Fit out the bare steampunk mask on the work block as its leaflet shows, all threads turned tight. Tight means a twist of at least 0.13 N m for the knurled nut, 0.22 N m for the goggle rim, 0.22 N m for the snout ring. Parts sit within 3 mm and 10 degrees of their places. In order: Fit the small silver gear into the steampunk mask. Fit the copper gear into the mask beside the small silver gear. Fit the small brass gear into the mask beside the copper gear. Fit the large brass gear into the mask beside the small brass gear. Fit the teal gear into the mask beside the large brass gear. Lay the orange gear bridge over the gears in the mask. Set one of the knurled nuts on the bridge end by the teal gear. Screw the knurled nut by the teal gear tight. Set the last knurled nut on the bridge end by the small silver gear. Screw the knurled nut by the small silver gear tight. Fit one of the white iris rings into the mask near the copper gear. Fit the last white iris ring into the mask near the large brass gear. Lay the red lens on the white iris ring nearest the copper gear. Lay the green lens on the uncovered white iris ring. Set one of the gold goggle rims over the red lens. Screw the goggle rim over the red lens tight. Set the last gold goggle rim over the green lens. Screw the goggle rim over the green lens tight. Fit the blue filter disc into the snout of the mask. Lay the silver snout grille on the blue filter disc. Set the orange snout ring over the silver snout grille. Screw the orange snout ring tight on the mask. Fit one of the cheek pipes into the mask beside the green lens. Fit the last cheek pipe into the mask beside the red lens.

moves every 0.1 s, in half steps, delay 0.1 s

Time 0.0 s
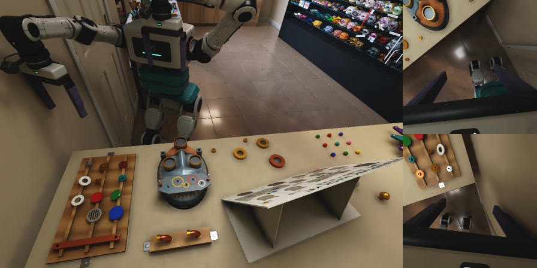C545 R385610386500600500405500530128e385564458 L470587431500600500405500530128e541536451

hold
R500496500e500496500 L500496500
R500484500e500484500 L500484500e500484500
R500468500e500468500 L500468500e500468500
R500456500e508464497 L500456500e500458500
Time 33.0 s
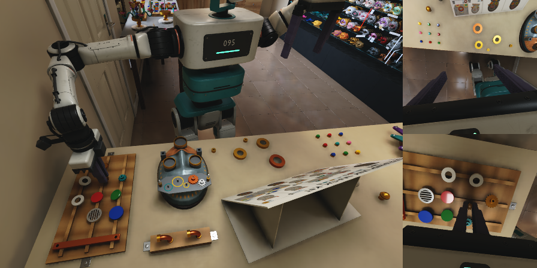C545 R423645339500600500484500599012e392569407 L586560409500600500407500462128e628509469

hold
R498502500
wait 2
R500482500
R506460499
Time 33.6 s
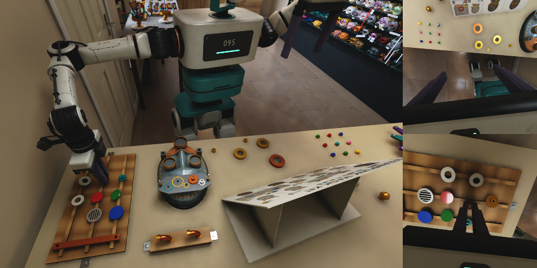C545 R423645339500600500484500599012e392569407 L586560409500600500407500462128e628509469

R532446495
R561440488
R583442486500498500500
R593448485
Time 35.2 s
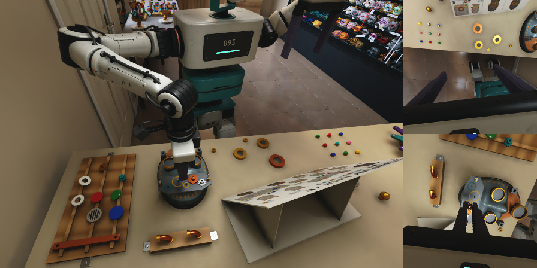C545 R494621328500600501479499598012e431547368 L586560409500600500407500462128e628509469

R500522500
hold
hold
hold
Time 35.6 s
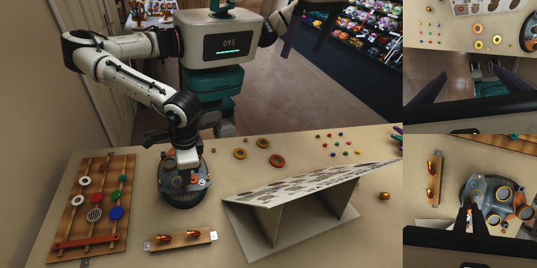C545 R494625328501600500479500598012e431548368 L586560409500600500407500462128e628509469

hold
R502502500
R504504500
R502506500
R500508500
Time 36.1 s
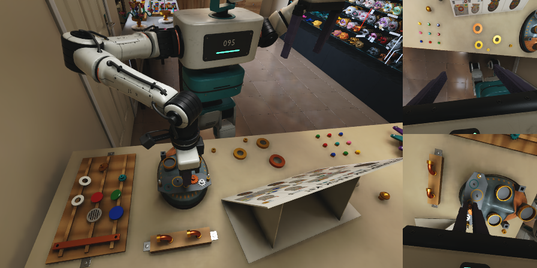C545 R495626328500600500479500598012e432549367 L586560409500600500407500462128e628509469

R500512500
R500514500
R498514500500500502500
R498514500
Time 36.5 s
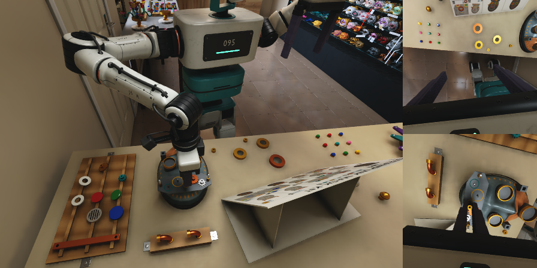C545 R495627327500600500479500598012e432549367 L586560409500600500407500462128e628509469

R496516500
R496518500
R498502500
hold
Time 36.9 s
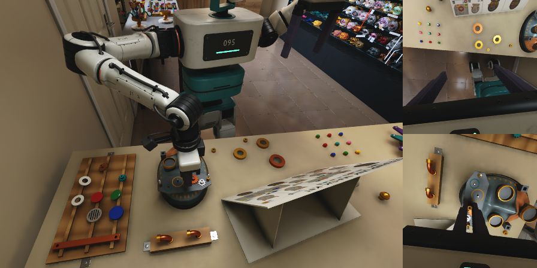C545 R495628327500600500479500598012e432549367 L586560409500600500407500462128e628509469

hold
hold
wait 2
R498492500
R498484500
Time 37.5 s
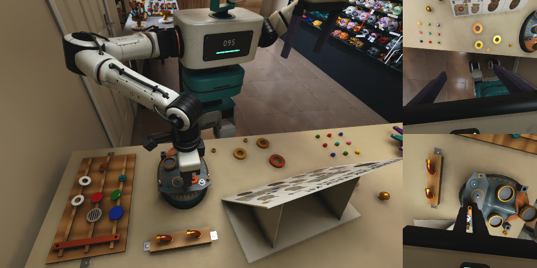C545 R495628327500600500479500598012e432549367 L586560409500600500407500462128e628509469

hold
R500496500
hold
hold
R498500500
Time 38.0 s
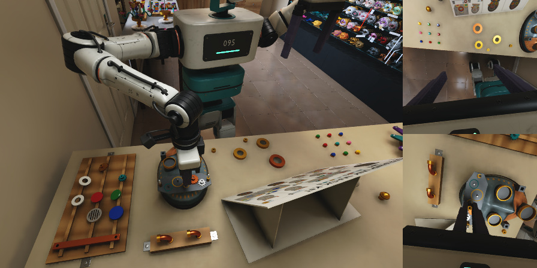C545 R495626327500600500479500598012e432549367 L586560409500600500407500462128e628509469

R496500500500498500500
R496500500
hold
hold
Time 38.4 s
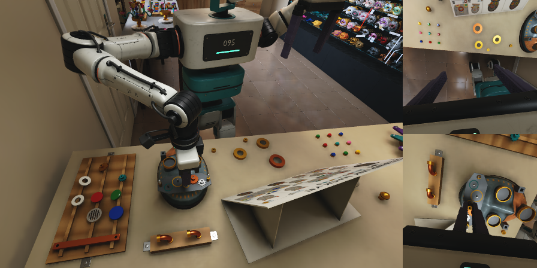C545 R494626328500600500478500598012e431549367 L586560409500600500407500462128e628509469

hold
R500502500
R500506500
R500508500
R500510500
R500512500
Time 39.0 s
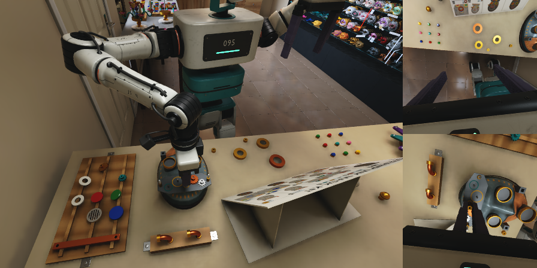C545 R494627328500600500478500598012e431550367 L586560409500600500407500462128e628509469

R500512500
R500510500
R500510500
hold
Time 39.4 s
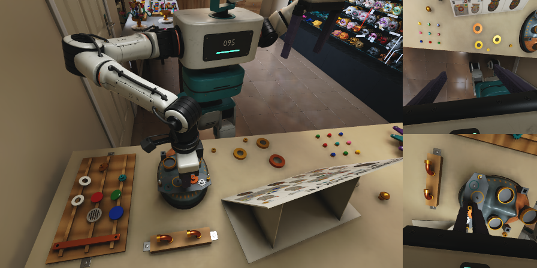C545 R494630327500600500478500598012e431551367 L586560409500600500407500462128e628509469

hold
hold
R500500500500500500510
R500500500500500500507
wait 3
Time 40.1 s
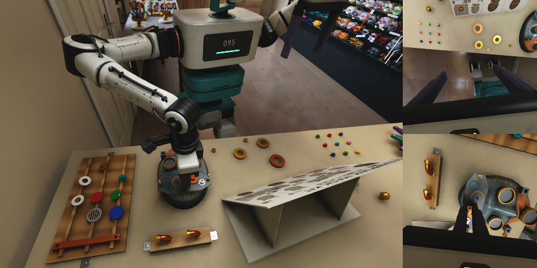C545 R494630327500600500478500598018e431551367 L586560409500600500407500462128e628509469

hold
R500488500
R500468500
R490456503
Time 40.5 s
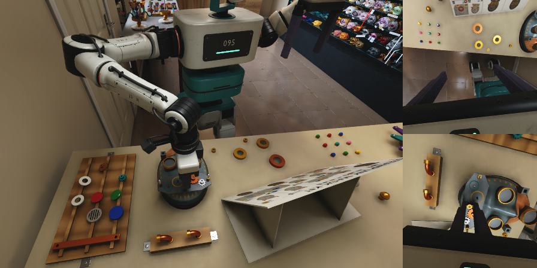C545 R494628328500600500478500598019e431550367 L586560409500600500407500462128e628509469

R477458508
R453468514502500496504
R424482523501500494500e426506545
R404494531501502490500e409518563
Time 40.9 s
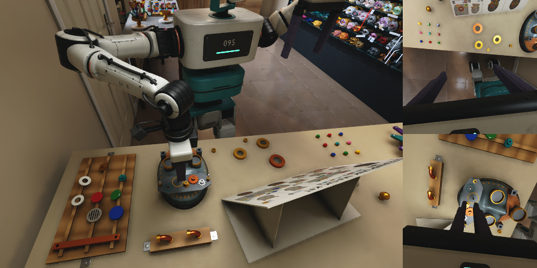C545 R486620330502600500478500598019e420549374 L586560409500600500407500462128e628509469

R401502533503502488500
R401510533505500488500
R400516531505500486500
R402524531503502486500
